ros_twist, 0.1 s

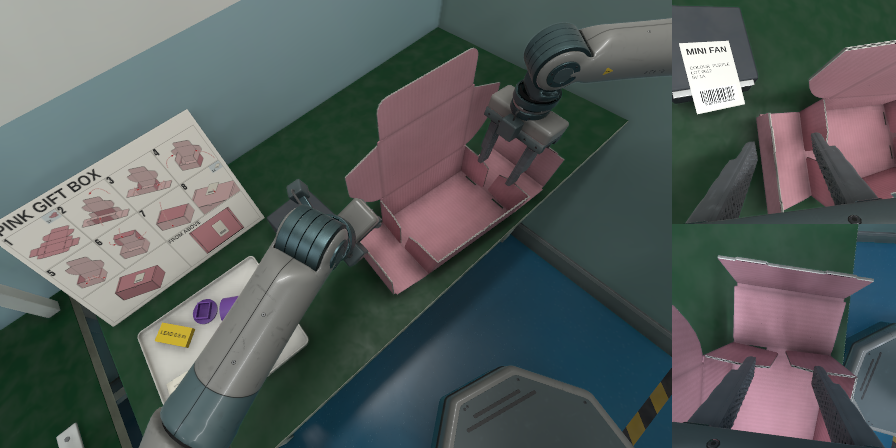R 651 -126 851, 1 0 -100, -99 -14 -1, 68. L 635 217 876, 32 -37 -87, 14 -89 43, 66. Base. Camera 373 322 1441, 48 -11 -87, -42 -90 -12

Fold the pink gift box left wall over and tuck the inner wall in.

right_twist: {linear: {x: 0.000, y: 0.000, z: 0.000}, angular: {x: 0.00, y: 0.00, z: 0.00}}
right_gripper: {position: 0.068}
left_twist: {linear: {x: 0.010, y: -0.014, z: -0.170}, angular: {x: -0.24, y: -0.01, z: 0.00}}
left_gripper: {position: 0.066}
cmd_vel: {linear: {x: 0.000, y: 0.000}, angular: {z: 0.00}}
